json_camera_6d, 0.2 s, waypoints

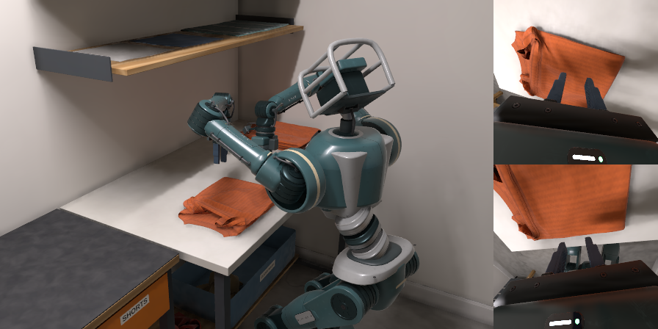R 58 22 1648, -4 98 18, 50 -14 86, 36. L -96 -18 1730, -4 98 19, 49 -15 86, 36. Base. Camera 1595, 1 -92 -39
{"right": {"position": [0.058, 0.022, 1.648], "rotation": [-0.866, -0.121, 0.485, 0.499, -0.138, 0.856], "gripper": 0.036}, "left": {"position": [-0.096, -0.018, 1.730], "rotation": [-0.868, -0.129, 0.479, 0.495, -0.145, 0.857], "gripper": 0.036}, "base": [0.000, 0.000, 0.000]}

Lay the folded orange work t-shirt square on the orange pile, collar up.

{"right": {"position": [0.067, 0.021, 1.669], "rotation": [-0.866, -0.106, 0.488, 0.499, -0.143, 0.855], "gripper": 0.036}, "left": {"position": [-0.083, -0.018, 1.751], "rotation": [-0.872, -0.111, 0.477, 0.489, -0.153, 0.859], "gripper": 0.036}, "base": [0.000, 0.000, 0.000]}
